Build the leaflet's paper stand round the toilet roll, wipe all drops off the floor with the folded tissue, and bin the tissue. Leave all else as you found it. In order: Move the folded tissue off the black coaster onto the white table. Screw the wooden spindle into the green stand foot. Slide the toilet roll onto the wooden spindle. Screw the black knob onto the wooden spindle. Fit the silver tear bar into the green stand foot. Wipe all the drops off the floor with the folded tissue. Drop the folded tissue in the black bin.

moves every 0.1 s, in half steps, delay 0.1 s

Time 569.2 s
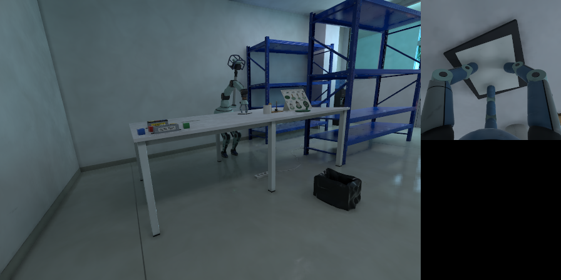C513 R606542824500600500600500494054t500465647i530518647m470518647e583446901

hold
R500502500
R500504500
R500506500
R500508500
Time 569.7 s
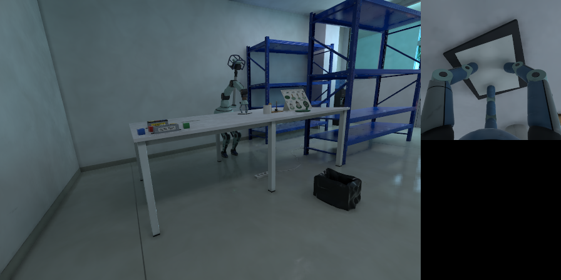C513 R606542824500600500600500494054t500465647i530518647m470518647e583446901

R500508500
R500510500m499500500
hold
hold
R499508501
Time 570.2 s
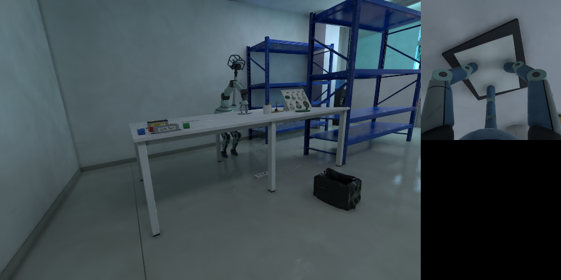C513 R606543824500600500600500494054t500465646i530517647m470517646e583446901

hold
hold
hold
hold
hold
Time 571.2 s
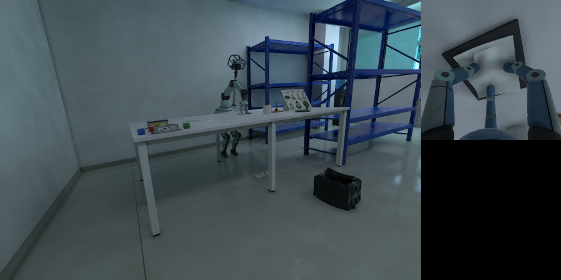C513 R606543824500600500600500494049t500469647i529517647m472516646e583446901

Rt500505500m504498500
R500510500t500505500i499500500m504498500
Rt500505500m504498500
R500508500t500505500m504498500
Rt500505500m504497500
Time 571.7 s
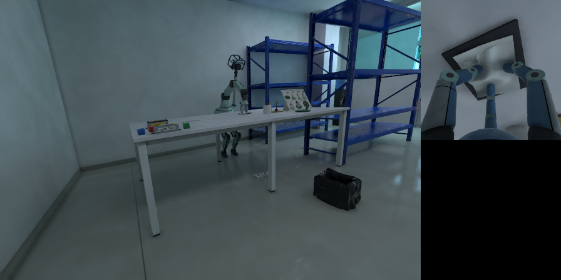C513 R606543824500600500600500494042t500476647i529517647m475515647e583446901

Rt500505500m499500500
Rt500505500
Rt500506500
Rt500503500
R500510500t500504498i494496498m505497499
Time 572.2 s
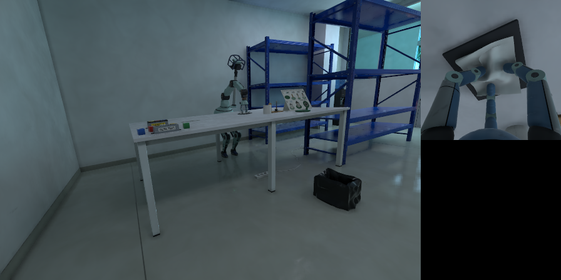C513 R605543824500600500600500494038t500481647i528517647m475515646e583446901

Rt500508496i489493496m511494496
Rt500510495i486491495m514492495
R501506501
Rt500505498m506496498
R500504500t500503500i497498500m503498499
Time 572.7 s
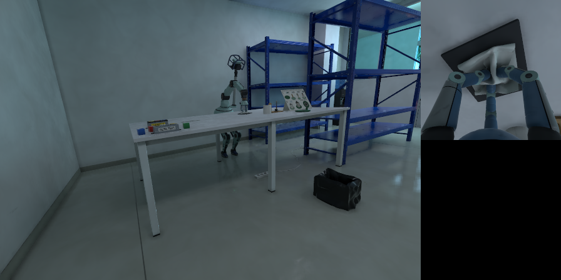C513 R606544824500600500600500494010t500491642i515508642m489507642e583447901

R500506500t500503500i498499500m502498500
Ri498499500m502499500
R501506499t500503500i498498500m503498500
R501508499i498498500m503498499
Rt500503500i498499500
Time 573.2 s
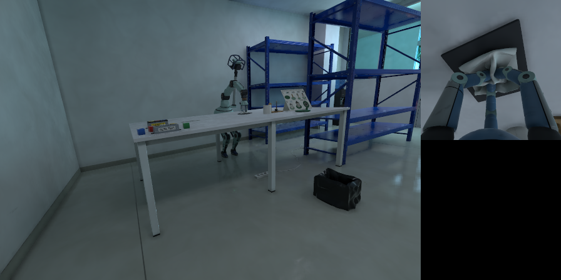C513 R605544824500600500600500494005t500494643i512507642m490506642e583447901

Rt500504499i497499499m504497498
hold
hold
hold
hold
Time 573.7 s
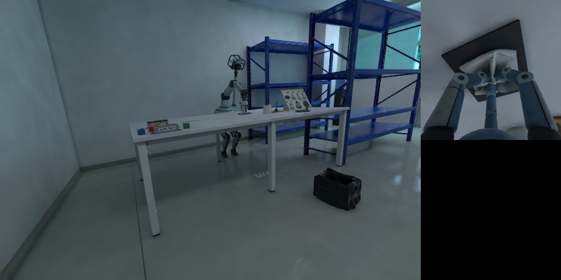C513 R605544824500600500600500494004t500494643i511507642m491507642e583447901

hold
R504494496496498498500
R509478489490498496500i499499500m504497499
R516464474483498494500t500503500m503497499
R522458457476498492500
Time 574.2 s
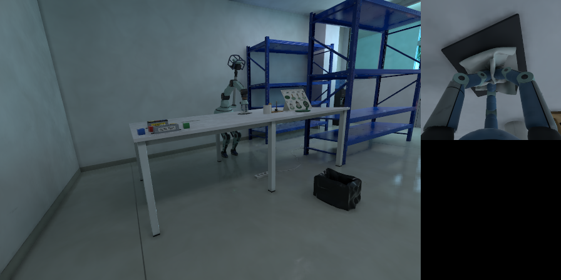C513 R607539821502600493600497495004t500494644i511507643m490507643e583444902

R531472443473496492500t500504499m504496498
R536490433473496492500
R539502430473498492500i498498499
R537504429472498491500
R537506429472496491500
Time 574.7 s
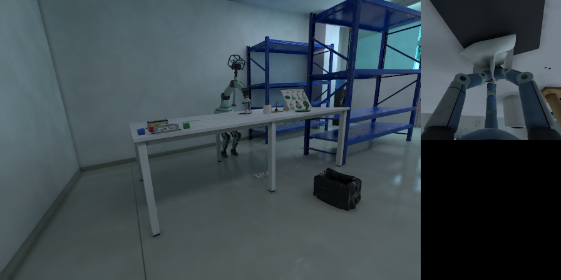C513 R617536803510595470599489499004t500495644i511507643m490507644e585449901

R537510432473496492500
R533522441480498494500m504496498
R525530454
R516528468496500498500
R509522480t500504498
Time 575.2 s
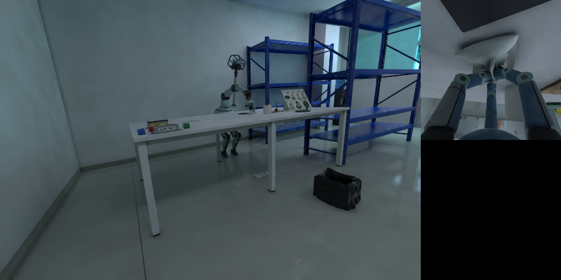C513 R625541789515590458599485503004t500495644i511507643m490507644e588465896

R504512490
hold
hold
hold
hold
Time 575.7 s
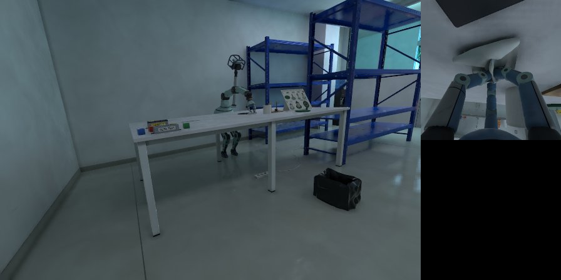C513 R626543788515589457599485503004t500495644i511507643m490507644e588469895

hold
hold
hold
hold
hold
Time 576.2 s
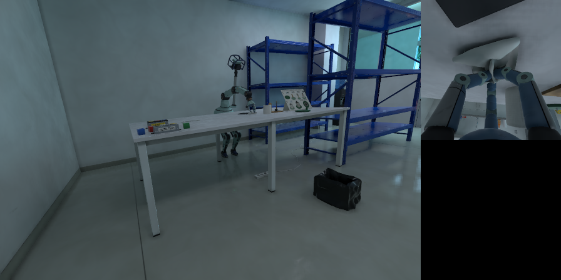C513 R626543788515589457599485503004t500495644i511507643m490507644e588469895

hold
hold
hold
hold
hold
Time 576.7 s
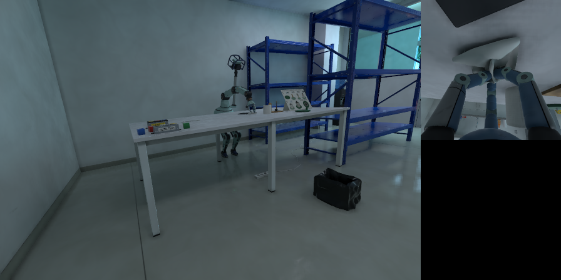C513 R626543788515589457599485503004t500495644i511507643m490507644e588469895

hold
hold
hold
Rt500501499i501500500m502497498
Rt500488502i509505502m492503501
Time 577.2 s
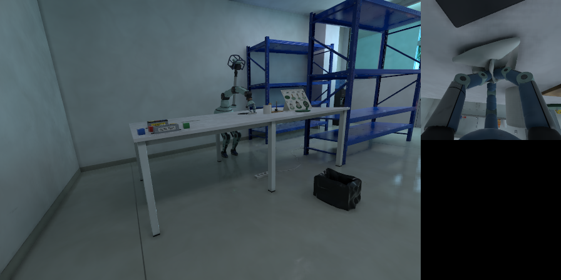C513 R625543788515589457599485503004t500495644i511507643m490507644e588469895

Rt500474503i518510504m481510503
Rt500471502i520511503m478512503
Rt500479500
Ri509505500
Ri507504501
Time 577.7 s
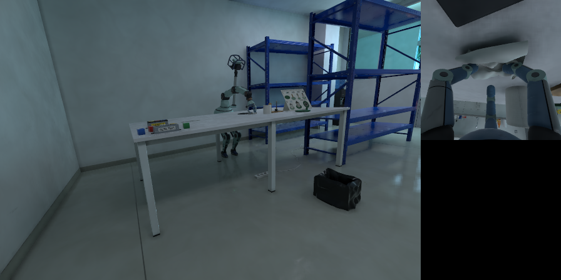C513 R625542788515589457599484503055t500463647i529517646m469518647e588468895

Rt500499500i507503501
Ri507503502
R500502500i507503502
Ri507502502
hold
